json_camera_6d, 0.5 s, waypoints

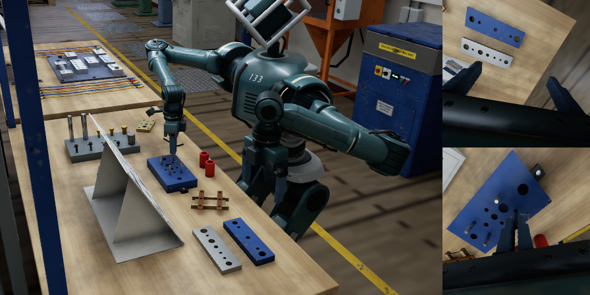R -171 7 1641, -4 90 43, 6 -43 90, 7. L 100 96 1124, -4 90 44, 59 37 -72, 110. Base. Camera 809, 4 -90 -43
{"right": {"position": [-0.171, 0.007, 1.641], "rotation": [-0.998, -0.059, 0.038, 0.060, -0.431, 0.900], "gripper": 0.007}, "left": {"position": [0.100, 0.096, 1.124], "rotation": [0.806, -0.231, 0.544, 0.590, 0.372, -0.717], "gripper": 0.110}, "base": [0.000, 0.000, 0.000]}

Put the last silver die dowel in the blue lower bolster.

{"right": {"position": [-0.175, 0.011, 1.642], "rotation": [-0.998, -0.059, 0.037, 0.059, -0.431, 0.900], "gripper": 0.000}, "left": {"position": [0.100, 0.096, 1.124], "rotation": [0.807, -0.231, 0.544, 0.590, 0.372, -0.717], "gripper": 0.110}, "base": [0.000, 0.000, 0.000]}
